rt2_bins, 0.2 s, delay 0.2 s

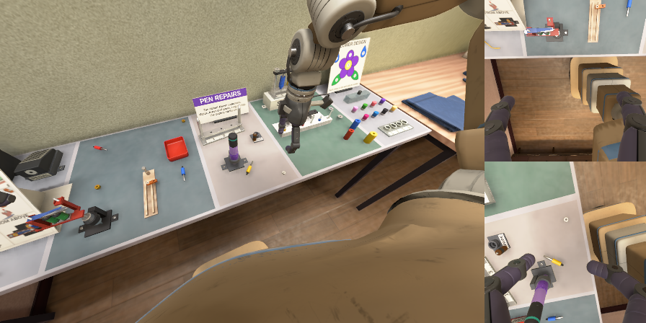R 349 -275 1003, 0 0 -100, -96 30 0, 64, tips 0 -47 146, 0 33 135. L 283 299 1166, 0 0 -100, 0 -100 0, 126, tips 0 75 146, 0 -74 147. Base. Camera 89 -28 1356, 55 -23 -81, -38 -92 0

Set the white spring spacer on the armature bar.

0 124 121 118 128 128 147 183 128 136 122 128 126 128 128 128 128 128 128 128 0 128 128 128 128 128 128 128 128 128
